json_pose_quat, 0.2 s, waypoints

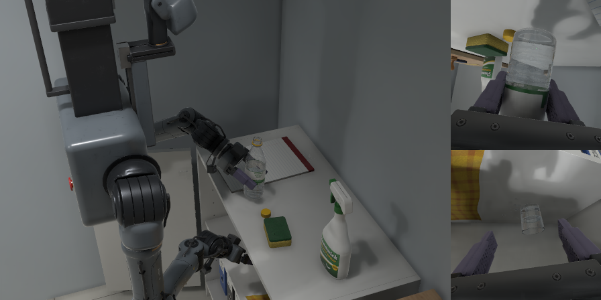R 383 69 156, 63 32 -71, -46 89 -1, 94. L 435 84 445, 57 -67 -47, 76 64 0, 58. Base. Camera -56 -1197 1547, 24 77 -59, 95 -31 -3
{"right": {"position": [0.383, 0.069, 0.156], "rotation": [0.373, -0.220, 0.897, 0.088], "gripper": 0.094}, "left": {"position": [0.435, 0.084, 0.445], "rotation": [0.465, 0.362, 0.778, -0.216], "gripper": 0.058}, "base": [0.000, 0.000, 0.000]}

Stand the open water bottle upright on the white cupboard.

{"right": {"rotation": [0.373, -0.216, 0.898, 0.088]}, "left": {"position": [0.507, 0.029, 0.438], "rotation": [0.471, 0.338, 0.789, -0.202], "gripper": 0.053}}
